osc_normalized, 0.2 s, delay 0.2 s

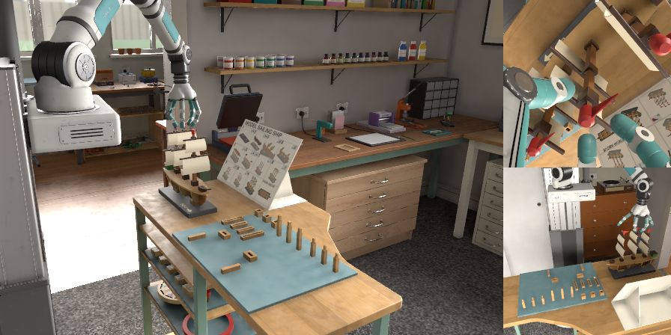R 488 409 322, 1 -6 -100, 100 -4 1, 45, tips 0 -31 146, 106 -34 135, 18 24 146, -18 25 146, -106 -34 135. Base. Camera -27 -1207 703, 42 85 -31, 90 -44 2

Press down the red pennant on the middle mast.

[0.000, 0.000, 0.000, 0.000, 0.000, 0.000, 0.11, 0.000, -0.010, 0.000, 0.000, 0.000, 0.000, 0.007, 0.006, 0.003, 0.000, 0.000, 0.000, -0.004, -0.003, -0.007, 0.000, 0.000, 0.000]
